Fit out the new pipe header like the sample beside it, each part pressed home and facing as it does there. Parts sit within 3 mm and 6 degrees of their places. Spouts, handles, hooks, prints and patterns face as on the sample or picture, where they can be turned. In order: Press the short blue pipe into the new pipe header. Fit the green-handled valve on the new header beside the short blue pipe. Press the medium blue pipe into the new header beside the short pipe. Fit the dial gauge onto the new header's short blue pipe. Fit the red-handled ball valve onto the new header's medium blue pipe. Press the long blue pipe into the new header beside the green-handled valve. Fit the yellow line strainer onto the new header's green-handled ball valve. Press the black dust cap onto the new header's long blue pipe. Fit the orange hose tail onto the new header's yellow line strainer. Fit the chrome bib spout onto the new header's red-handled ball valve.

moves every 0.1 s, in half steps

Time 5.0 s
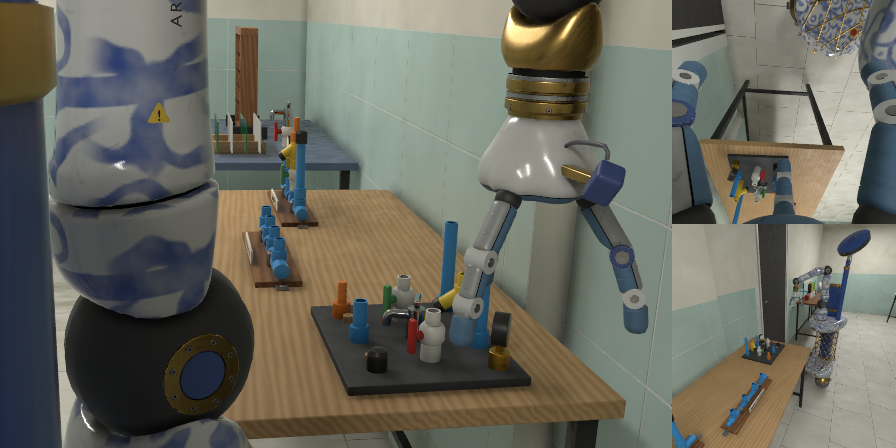C515 R538558400500600500404501529143t500418647i571541647m429541647e470469363

hold
R500494500
R500482500e500482500
R500470500e501466501
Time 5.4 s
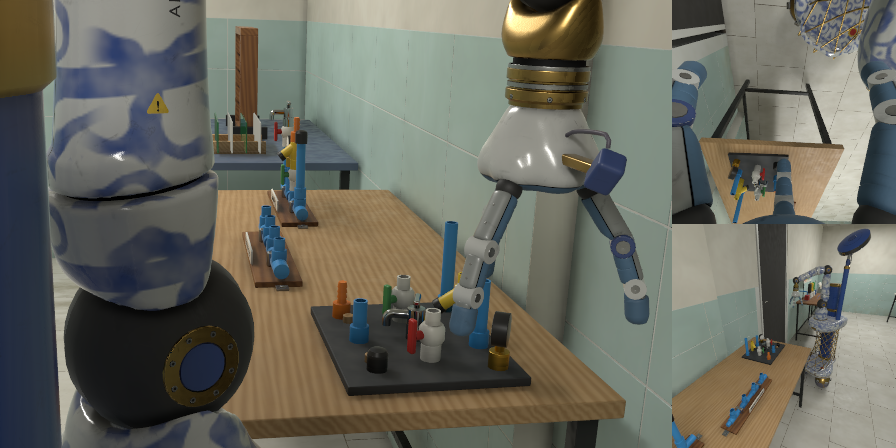C515 R538555400500600500404501529143t500418647i571541647m429541647e470468362

R500468500e501464501
R500480500e501478501
hold
hold
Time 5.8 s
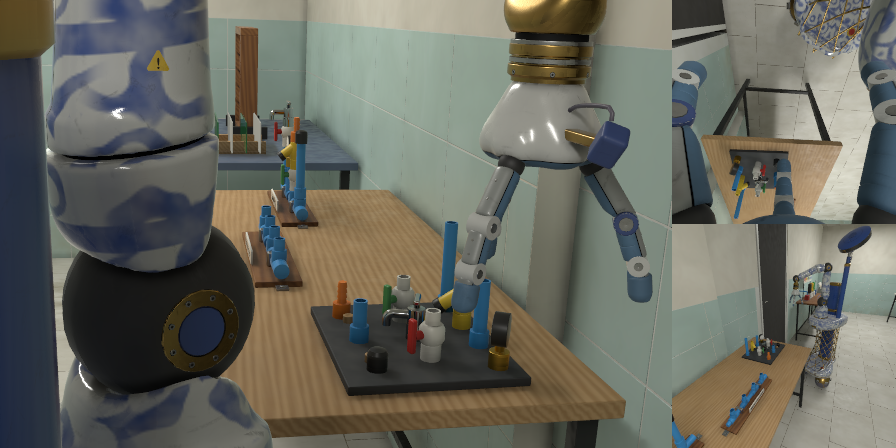C515 R538551400500600499404500529143t500418647i571541647m429541647e470462363

hold
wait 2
B500502498
B501505496
B501508493
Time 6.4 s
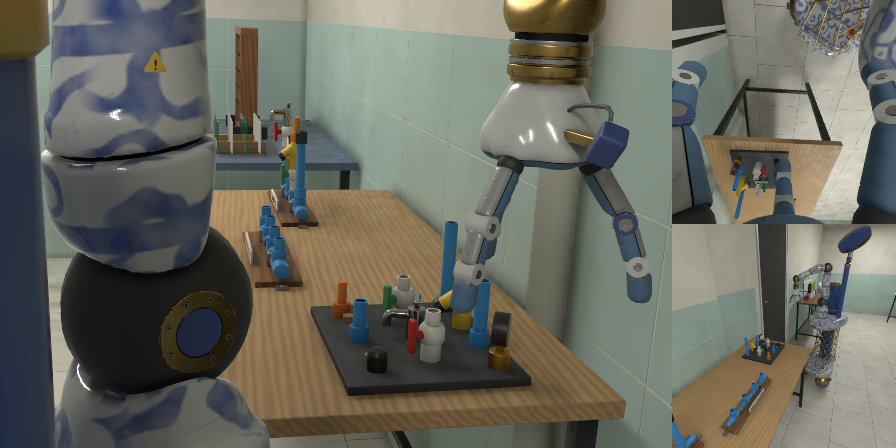C515 R537551400500600500404500530143t500418647i571541647m429541647e470463363

B502511489
B502515486
B503518483
B503522480
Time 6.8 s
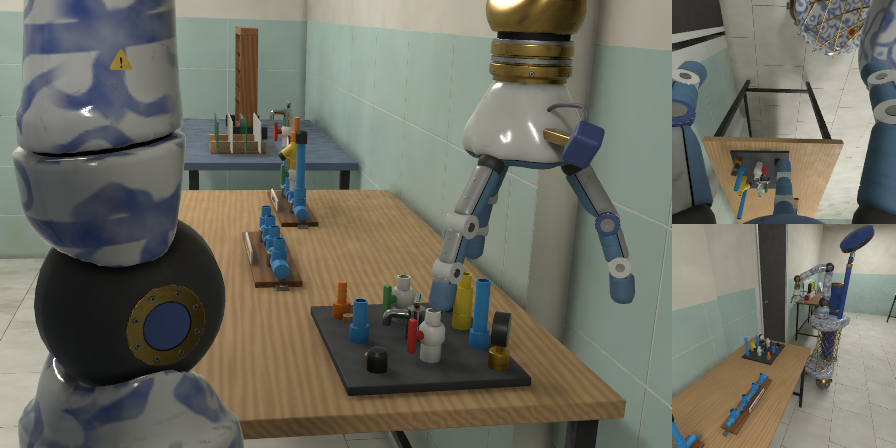C515 R533551400500600499406500533143t500418647i571541647m429541647e464463366

B504525477
B504528474
B505530472
B505533469
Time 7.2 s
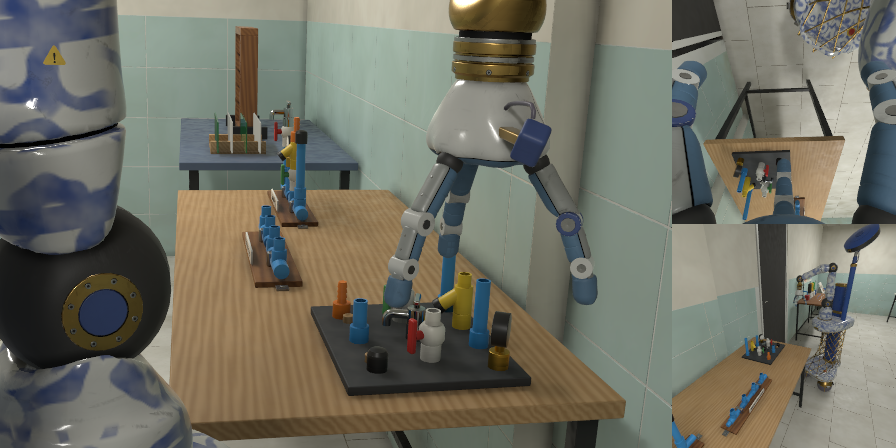C515 R526551400500600499409500541143t500418647i571541647m429541647e455463371

B506536466
B506539463
B507542461
B508543460
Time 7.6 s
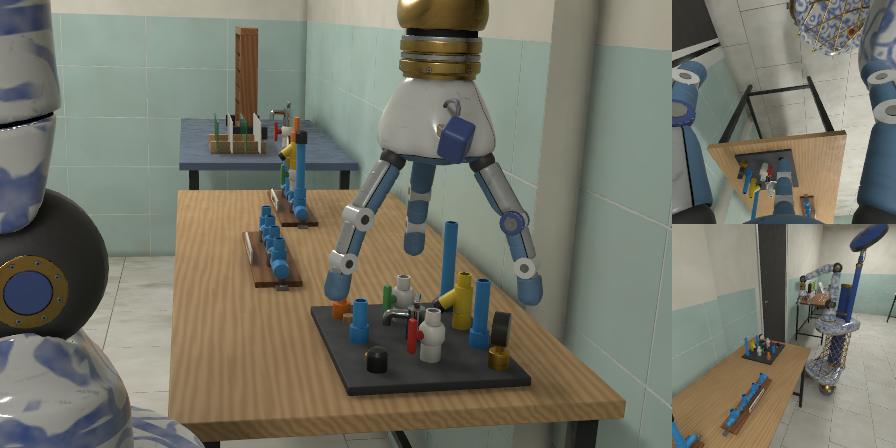C515 R516551401500600499414500550143t500418647i571541647m429541647e442463380

B508546457
B508548455
B509550453
B510552451
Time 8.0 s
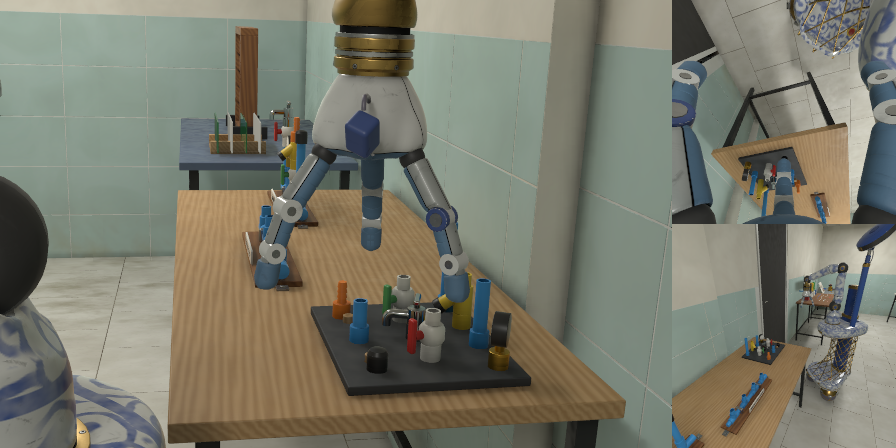C515 R504551404500600499421500562143t500418647i571541647m429541647e427463394

B510554449
B510556447
B510557447
B510558446
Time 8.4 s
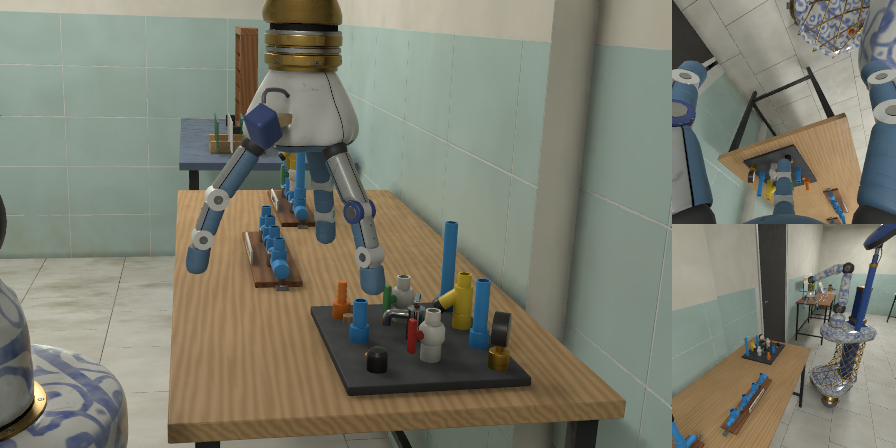C515 R490551410500600499432500573143t500418647i571541647m429541647e413463411

B511559445
B511559444
B511560444
B511560444
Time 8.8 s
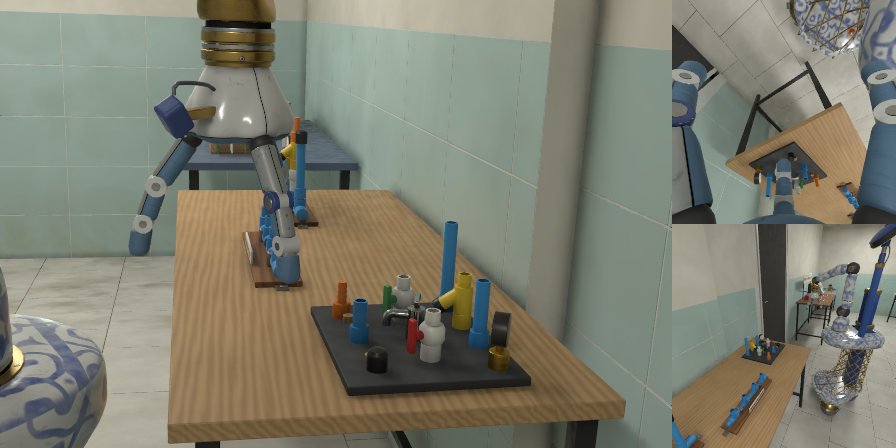C515 R476551418500600499446500584143t500418647i571541647m429541647e401463433

B511561443
B511561442
B512561442
B512561443
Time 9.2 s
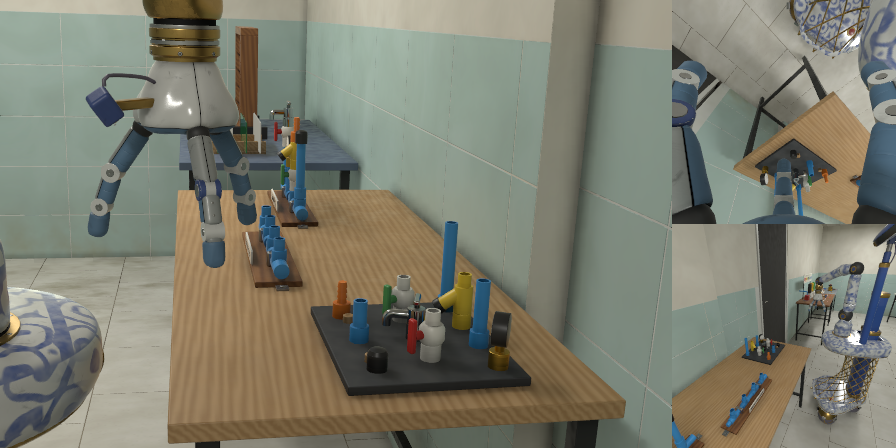C515 R464551429500600499461500592143t500418647i571541647m429541647e392463456

B511561443
B511561443
B511560444
B511558446
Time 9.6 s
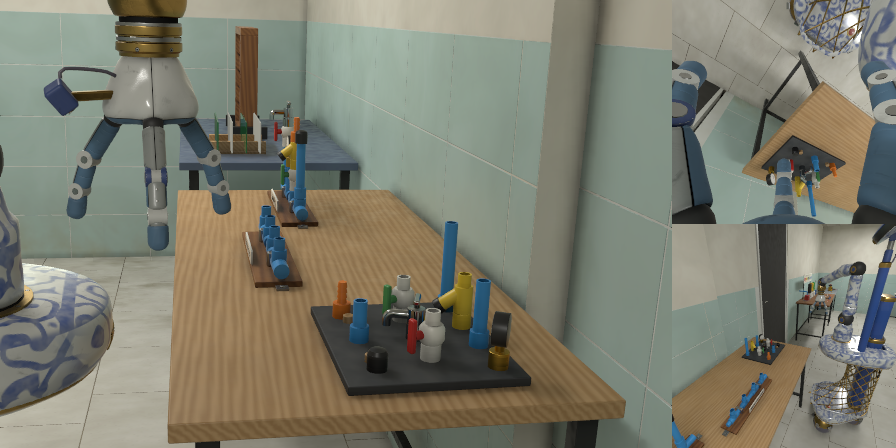C515 R454551441500600499477501597143t500418647i571541647m429541647e388463481

B510557446
B510556447
B510554449
B509552451
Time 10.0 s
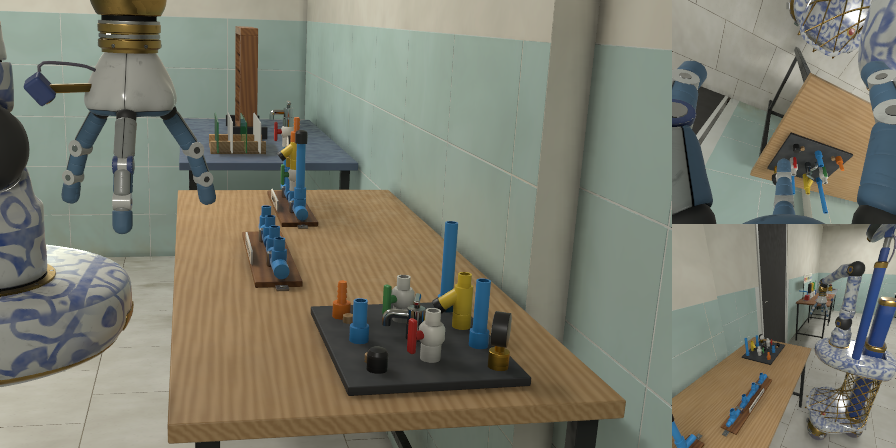C515 R447551454500600499493501600143t500418647i571541647m429541647e388463504

B509550453
B509549454
B508547456
B507544459
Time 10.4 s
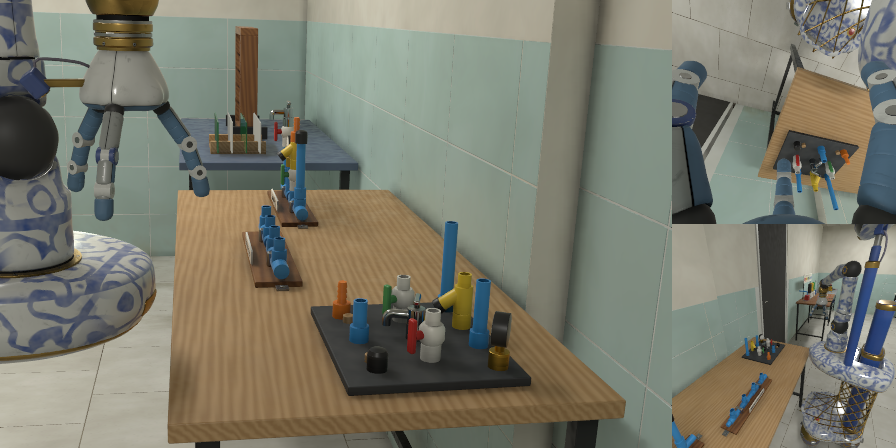C515 R443551467500600499507501600143t500418647i571541647m429541647e391463524

B507542461
B507540463
B506538465
B505534468
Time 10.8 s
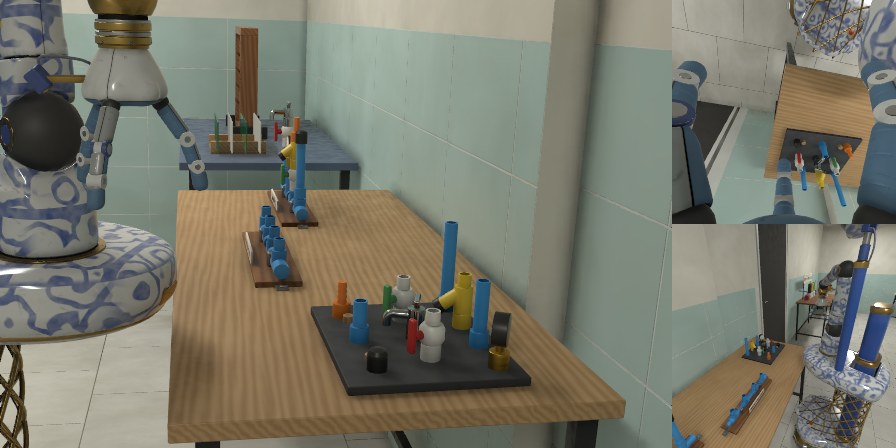C515 R440551477499600499519501598143t500418647i571541647m429541647e396463540

B505531470
B505528474
B504525477
B503522480
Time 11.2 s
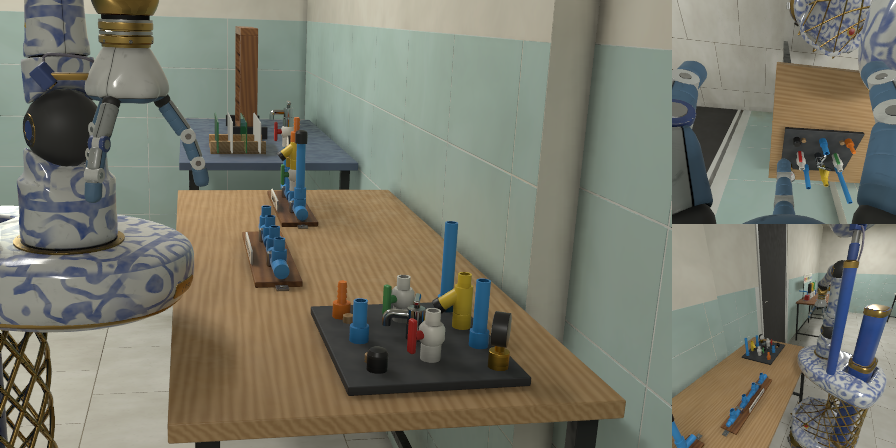C515 R439551483499600500526501597143t500418647i571541647m429541647e400463551

B503519482
B502515486
B502512489
B501509492
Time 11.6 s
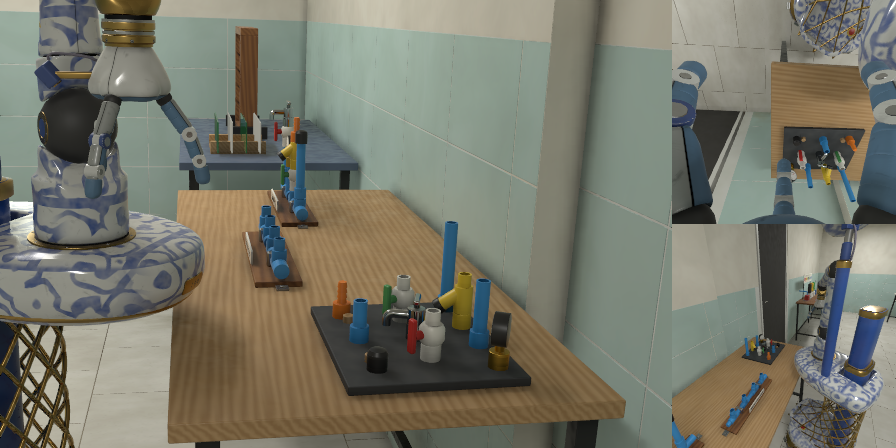C515 R439551488499600500531501595143t500418647i571541647m429541647e403463556

B501505495
hold
hold
hold
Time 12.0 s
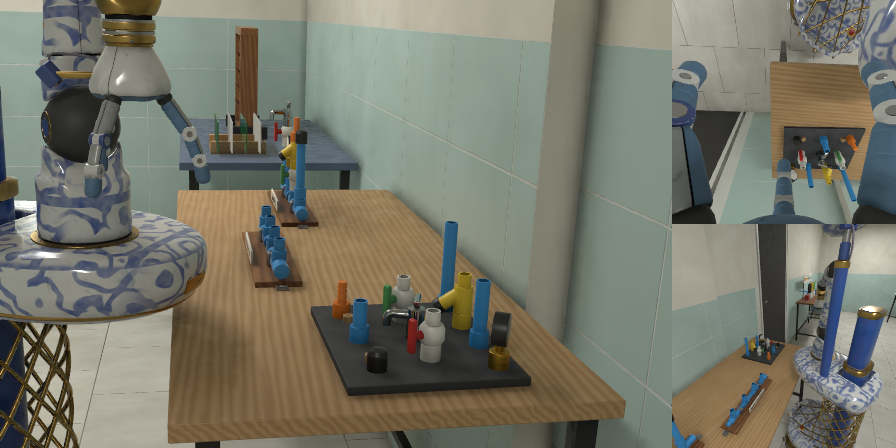C515 R439551489499600500532501595143t500418647i571541647m429541647e403463557

hold
R514500508510500498500t500505500i495497500m505497500
R529500516523500497500t500511500i491495500m509495500
R540500522531500497500t500511500i490494500m510494500
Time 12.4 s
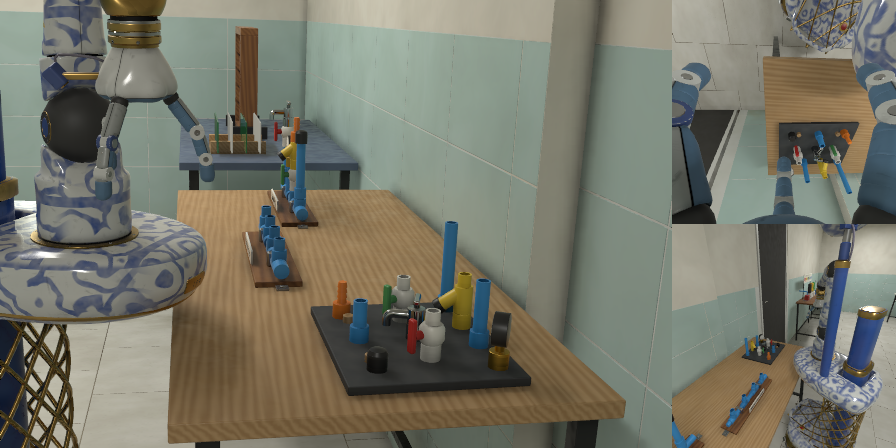C515 R442551491501600507532493594136t500424647i566538647m434538647e405463554

R546500525537500496500t500509499i491495499m509495499
R549500527540500496500t500507500i491495500m509495500
R549502527538500495500t500505500i490494500m510495500
R549502530539500494500t500506500i490494500m510494500
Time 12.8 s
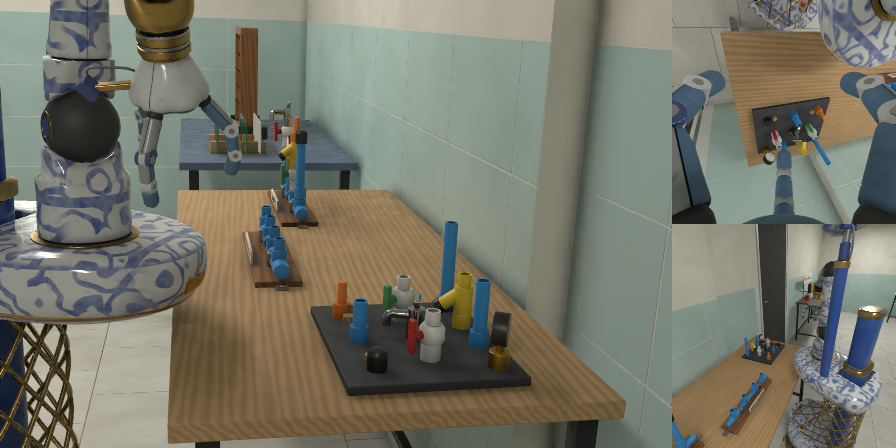C515 R452551498503594534531467589111t500434647i554531647m446531647e414464543

R547502529538500495500t500507500i490494500m510494500
R541500523534500496500t500508500i490494500m510494500
R530500518525500497500t500508500i490494500m510494500
R517500511514502497500t500508500i490494500m510494500
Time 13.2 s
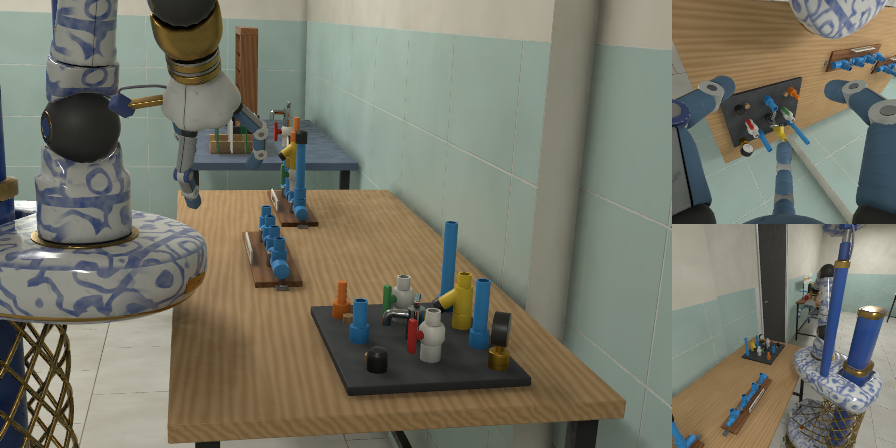C515 R461551503505583556530445578086t500444647i542524647m458524647e421467533

Rt500508500i490494500m510494500
R500500500501500499500t500509500i495498500m504497500
Rt500510500i495497500m505497500
Rt500512500
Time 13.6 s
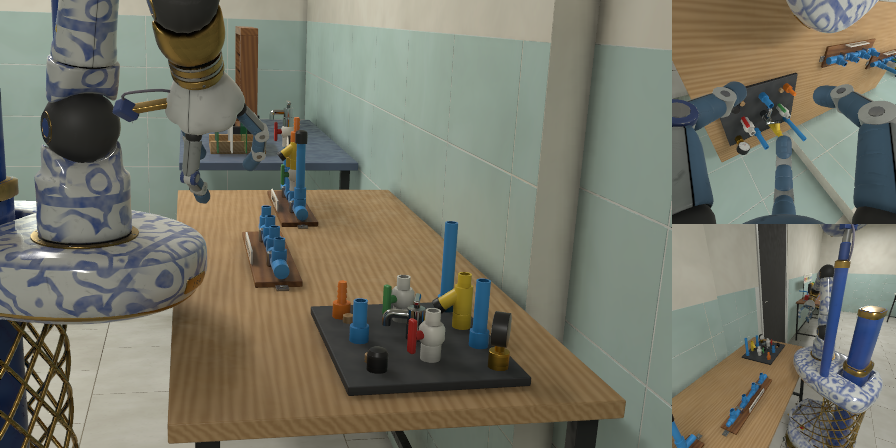C515 R462551504506581558530443577066t500455647i533519647m466519647e422467532

Rt500504499i492496498m508496498
Rt500516496i478487492m522487492
Rt500504500i501500500m500501500
R506506506499502501500m494504502
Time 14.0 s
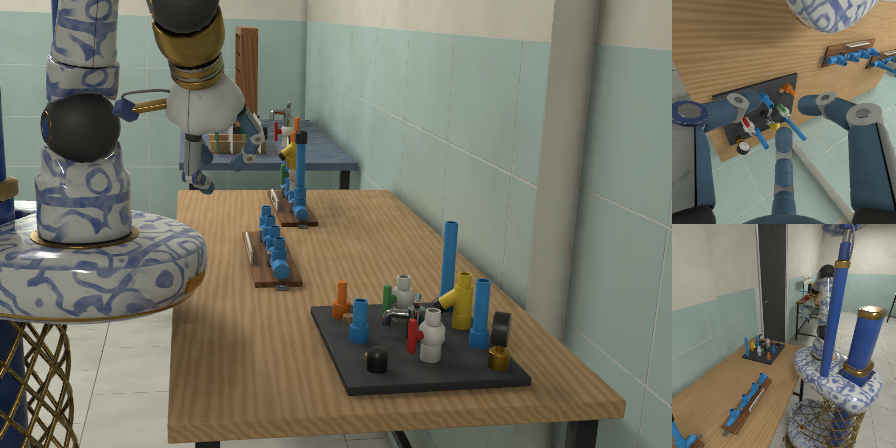C515 R462551504506581558530443577036t500468645i520511643m480511643e422467532

R516514515496506501500t500496502
R529528528490510502500i505503501
R542540540484514502500
R553552548480518503500m499500500
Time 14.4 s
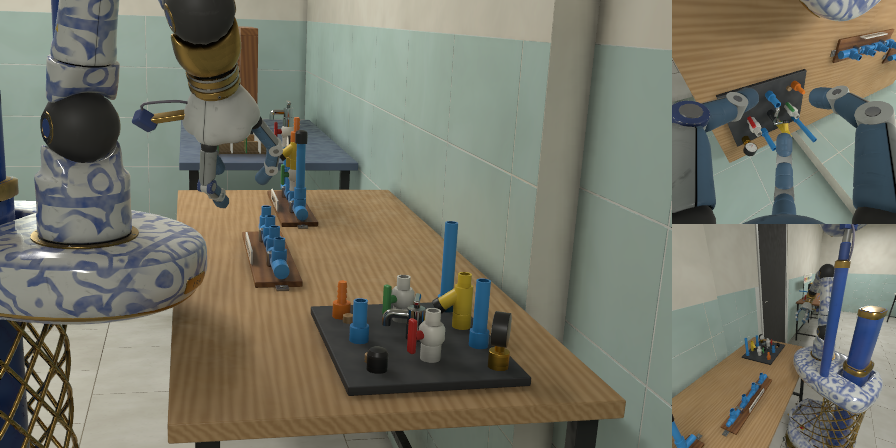C515 R468557509509585552536449578055t500465647i531517646m470518647e422466536

R559558551479520505500
R560560553477520506500
R559560554477520506500
R561560555477522506500
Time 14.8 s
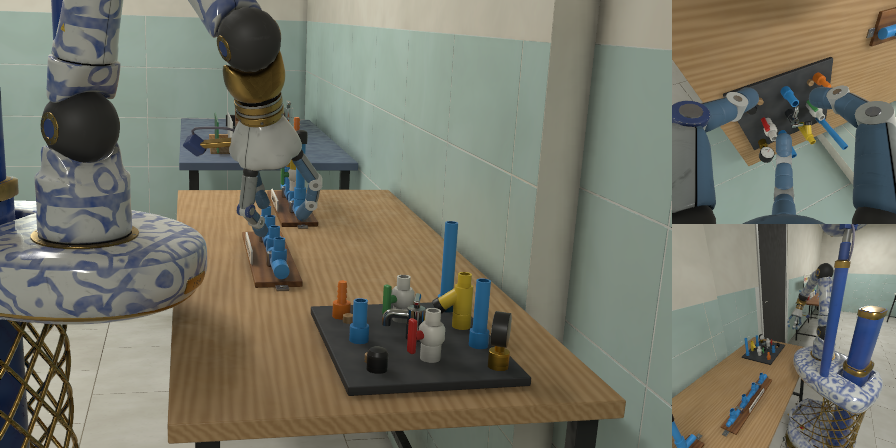C515 R482571520511593536549463579055t500465647i531517646m469518647e424466540

R562562557476522508500
R563562555478520509500
R562562554479520507500
R562564554480522509500
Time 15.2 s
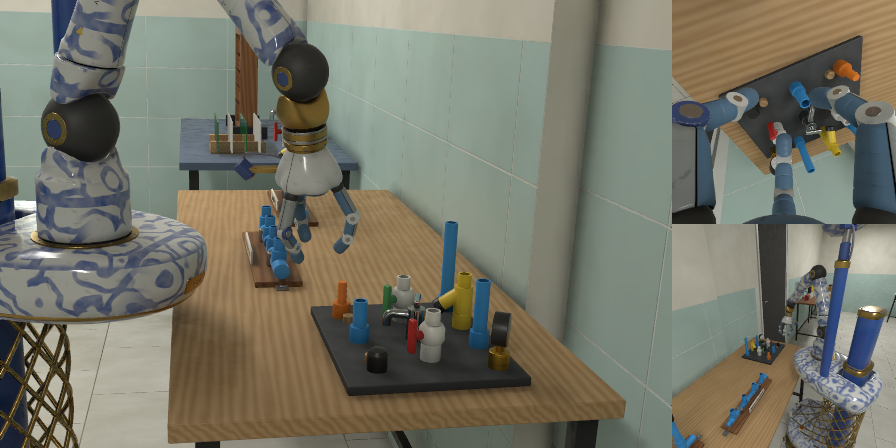C515 R495585531509598519563480575055t500465647i531517646m469518647e434469542

R562564554479520510500
R558564550482520510500
R552558544485518510500
R537548533487514507500
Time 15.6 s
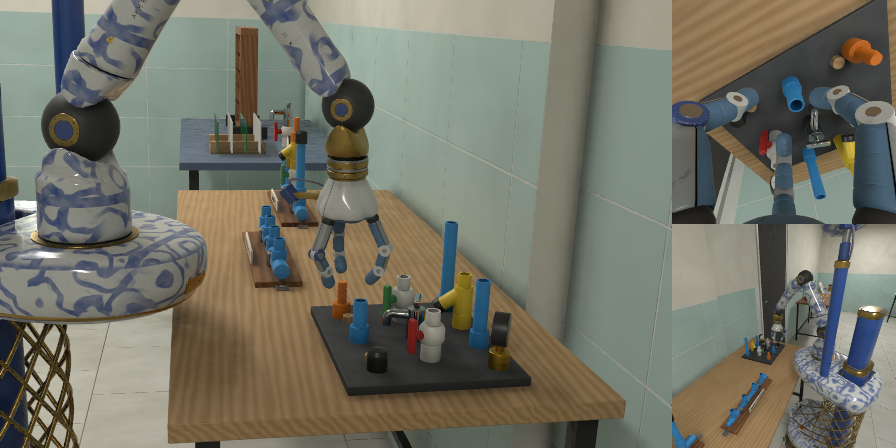C515 R508598541502600505575495566055t500465647i531517646m469518647e452476548

R523536519490510504500
R510520510494506503500
hold
hold
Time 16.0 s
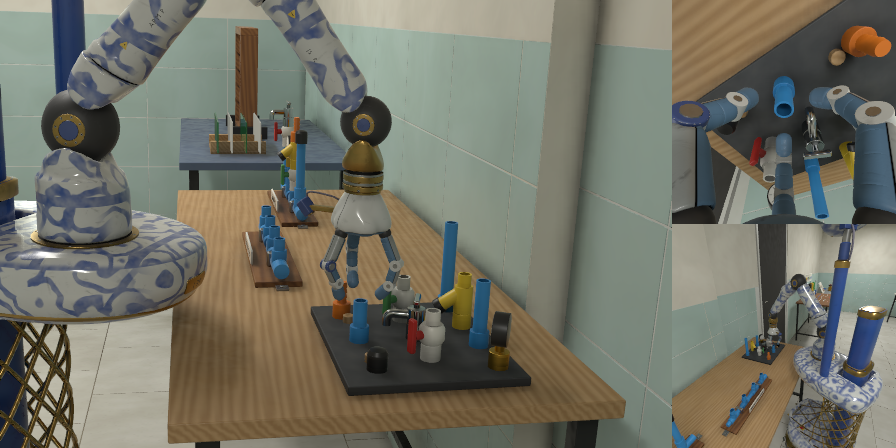C515 R511603544499600500578501563055t500465647i531517646m469518647e458480552

hold
hold
R504518499t500504500i497498500m503498500
R507536496t500510500i492496500m508495500
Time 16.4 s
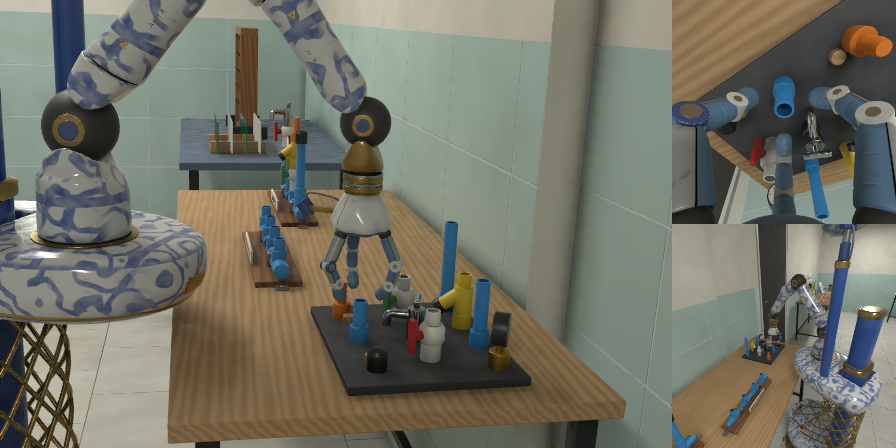C515 R511605544500600500578500563054t500465647i530517646m470517647e459481552

R510538496t500512500i490494500m510494500
R504530499t500512500i490494500m511494500
R500518500t500508500i490494500m510494500
Rt500505500i496498500m505497500
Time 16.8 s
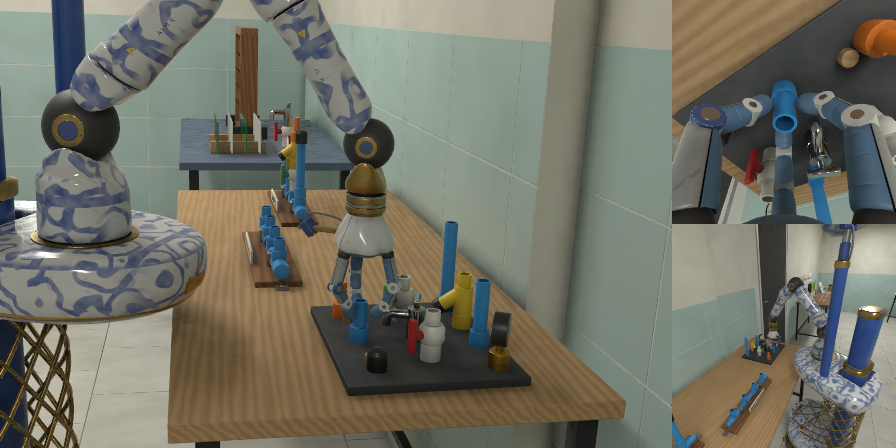C515 R513611544500600500578500563027t500480647i519511647m481511647e463485551

Rt500504500i495498500m505498500
Rt500504499i495498498m505497498
Rt500511495i487492493m513493493
R500498500t500516492i480488488m520489488
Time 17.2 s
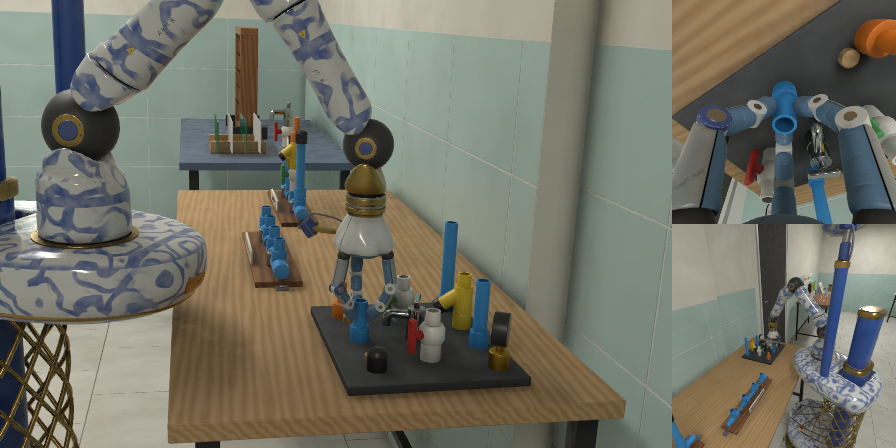C515 R513611544500600500578500563018t500483646i515509646m486508646e463485551

R500486500t500514493i483490490m517490490
R500470500t500513494m516491491
R497448506t500512494i485491492m515492492
R495432517m514492492
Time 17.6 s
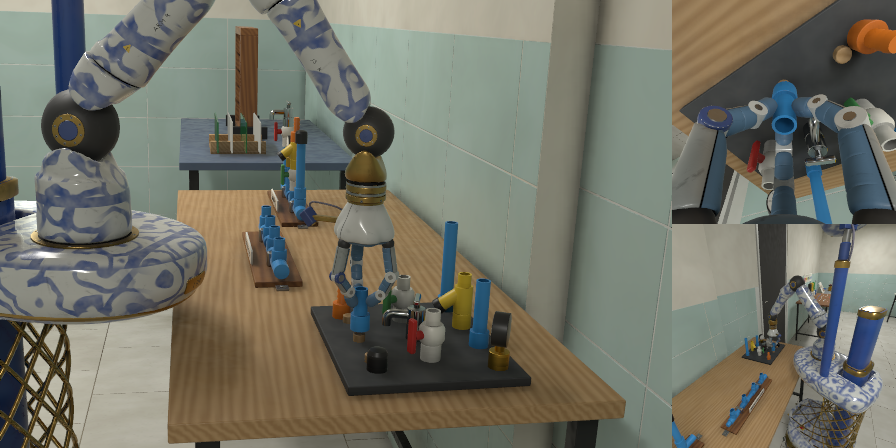C515 R512605544500600500578500563017t500484646i514509646m486508646e459482552

R485428544i486491492
R475436570500498500500t500511494
R471450588t500511495m513492493
R467464598
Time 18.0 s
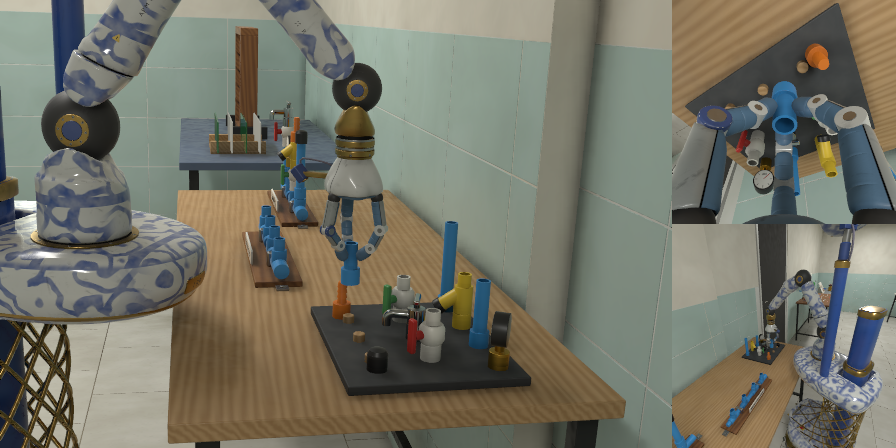C515 R508591558501600500578500563017t500484646i515509646m486508646e448474558

R465476600t500512494m514492492
R464484604
R462490605
R464492604
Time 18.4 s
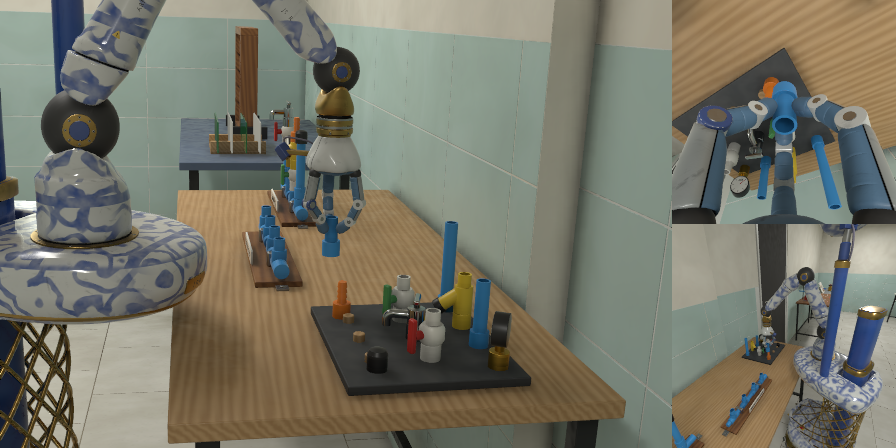C515 R500587581501600500578500563017t500484646i515509646m486508646e441471565

R465492603
R465494605
R465494605
R464494604
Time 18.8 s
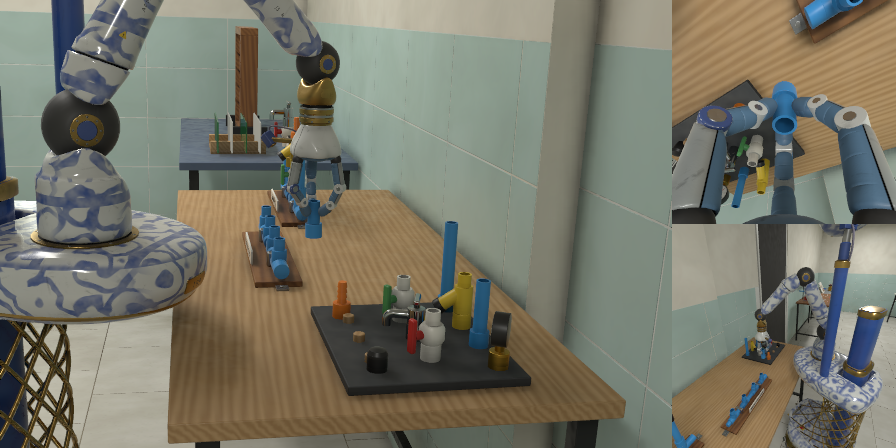C515 R493586604501600500578500563017t500484646i515509646m486508646e439471573

R462494603
R464494604
R465494603
R465492603e497516550
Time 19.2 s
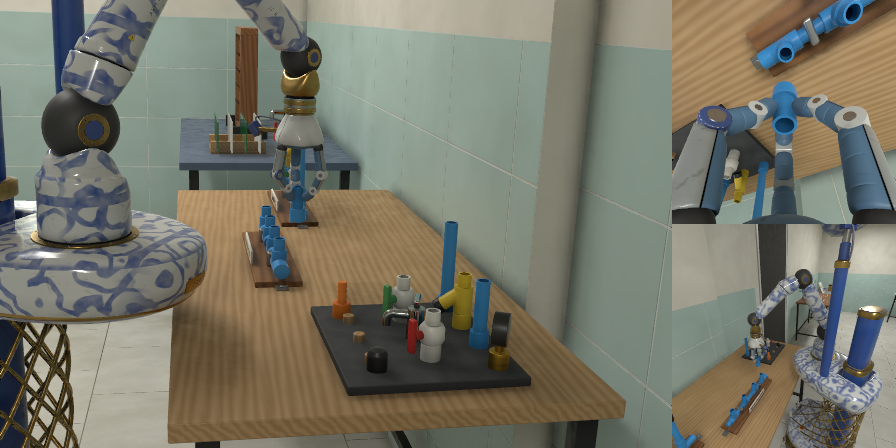C515 R486585627501600500578500563017t500484646i515509646m486508646e438473582

R464494604e497520552
R464496607501500501500e500524552
R465496605
R465496603
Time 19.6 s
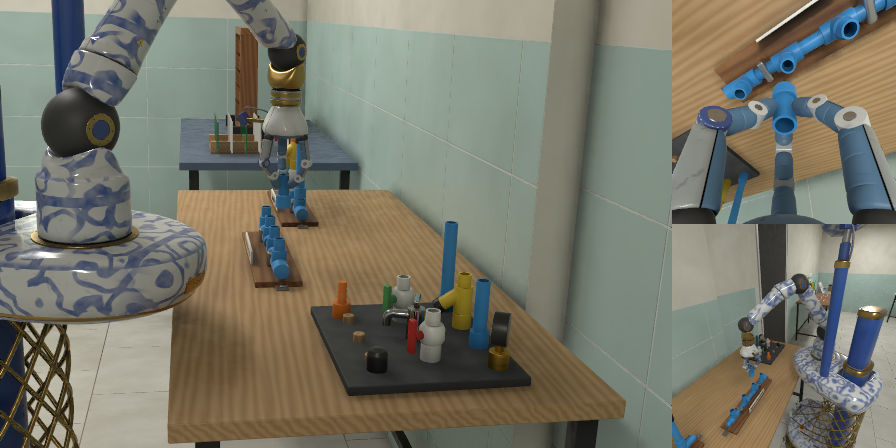C515 R478584650500600500578500563017t500484646i515509646m486508646e438479593

R467500595
R469502587
R477506564
R487510540
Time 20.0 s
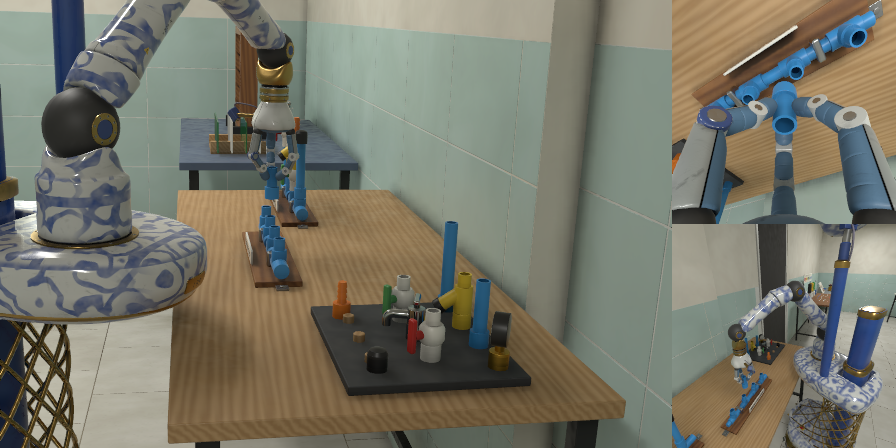C515 R472584667500600500578500563017t500484646i515509646m486508646e438485604

R493508519
hold
hold
hold
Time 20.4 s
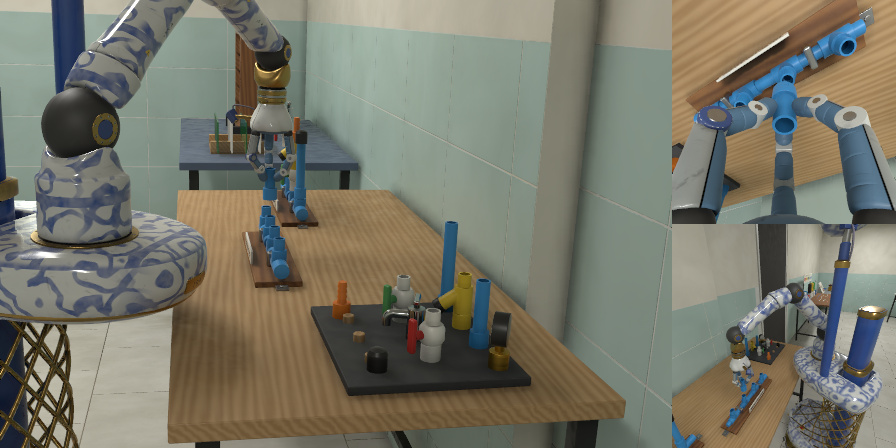C515 R471585671500600500578500563017t500484646i515509646m486508646e438487606

hold
hold
R503512503
R503528506500498503500
R503540506
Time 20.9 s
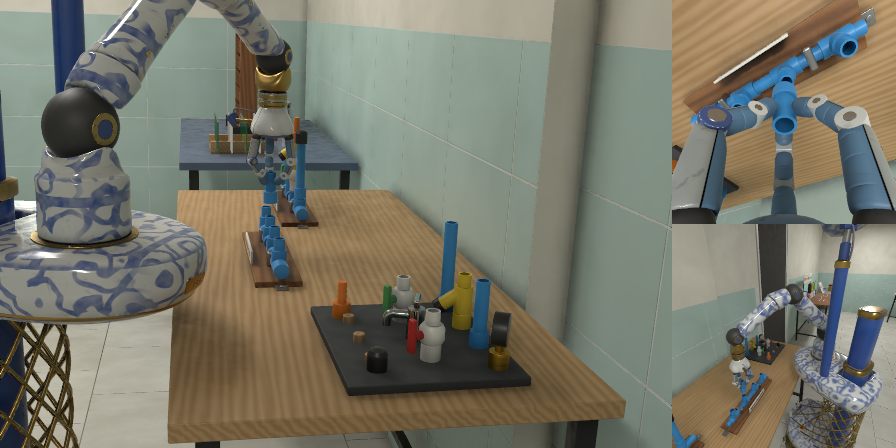C515 R471588671499600500577500563017t500484646i515509646m486508646e439488607

R501544504
R500540500
R500534500
R501532499
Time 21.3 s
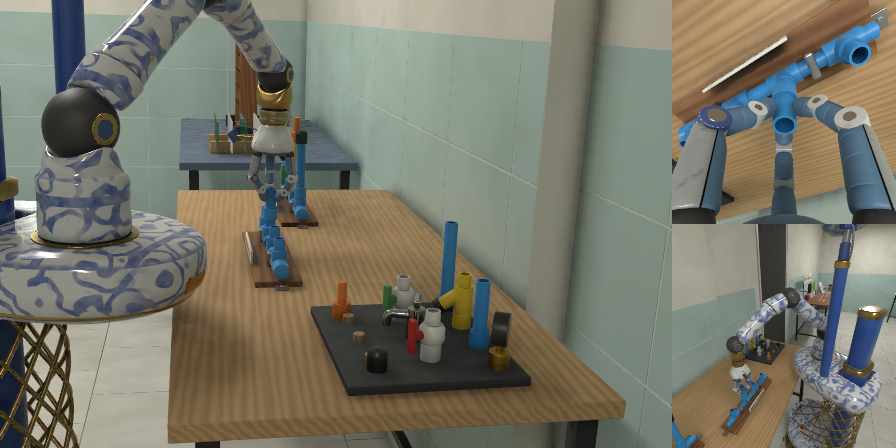C515 R472597672499600500577501564017t500484646i515509646m486508646e441492610

R500532500
R499530499500502500500
R500532497t500513494i485490491m514492492
R501532499t500515493i481489489m519489489
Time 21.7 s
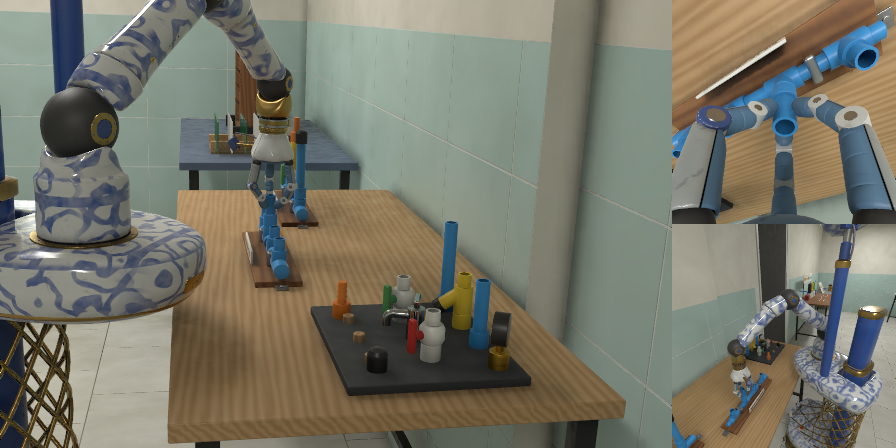C515 R471601672499600501578500563016t500485645i515508645m487508644e442494611

R501526499t500519490i476486485m523487485
R500518497t500522487i472484481m526485481
R500508497t500523486i471484480m527484480
R501500499
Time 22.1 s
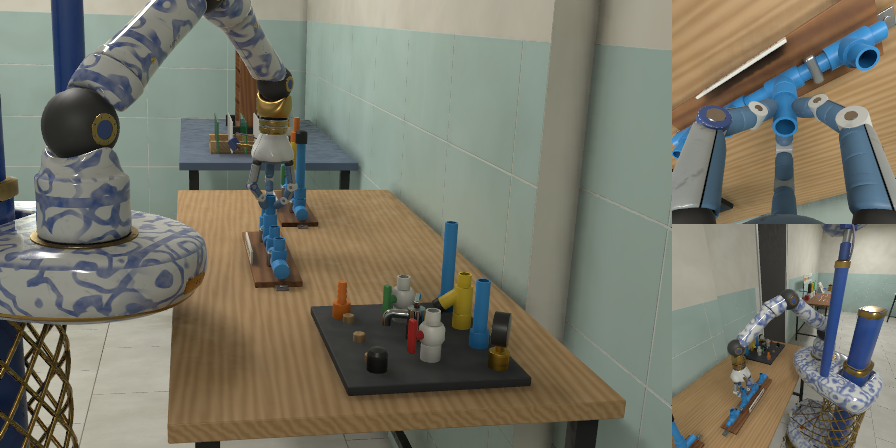C515 R471600672499600501578500563015t500485645i514508644m488508644e442494611

R501492499t500524486i470483479m528483479
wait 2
Rt500523487i471484480m527484480
Rt500521488i473484481m526485481
Rt500516491i479488487m520489487
Rt500506498i492496497m507496497
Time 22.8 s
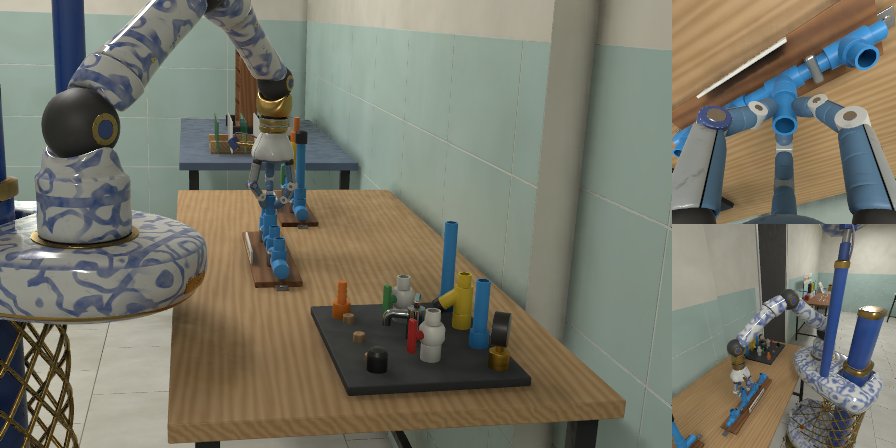C515 R471600672499600500578501563016t500484645i515508645m487508645e441494611

Rt500499500i500501500m499500500
R500488500i501501500m499500500
R501476499t500499499i501501499m499501499
R501460496500498500500t500499499i501500499m499501499
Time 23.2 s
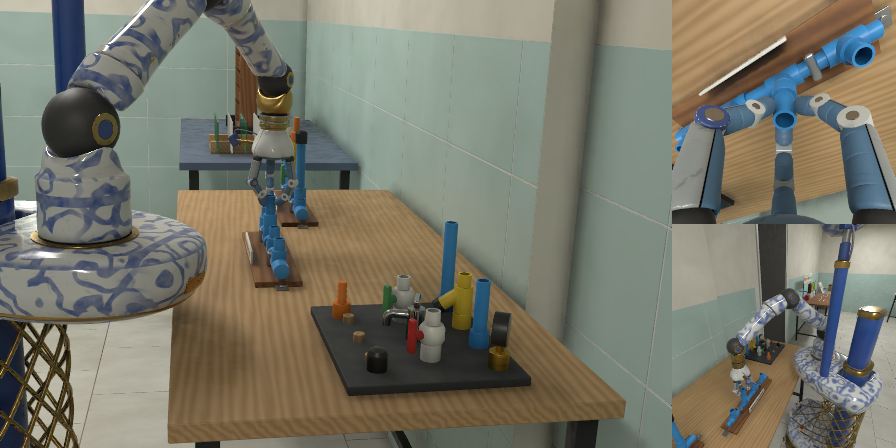C515 R472598672499600500578500563021t500482646i517510646m486508645e441492610

R505450489500496500500t500495500i504502500m495503500
R523456459500492500500t500488500i510506500m489506501
R542474427500488500500t500488501m489506502
R555488411500486500500m491505501
